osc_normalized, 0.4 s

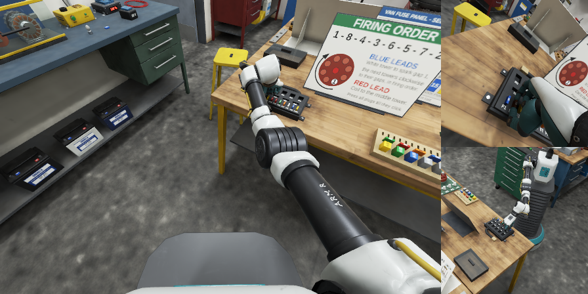R 738 -212 29, 0 1 -100, 83 -55 0, 6, tips 17 31 106, 18 61 107, 7 43 65, -10 41 58, -22 41 53. Base. Camera 103 -3 531, 59 -1 -81, -1 -100 0

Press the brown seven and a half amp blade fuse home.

[-0.005, 0.005, 0.012, -0.058, -0.087, 0.000, 1.00, 0.000, 0.000, 0.000, 0.000, 0.000, 0.000, 0.000, 0.007, -0.009, -0.006, 0.004, -0.004, -0.002, 0.006, -0.010, 0.000, 0.000, 0.000]
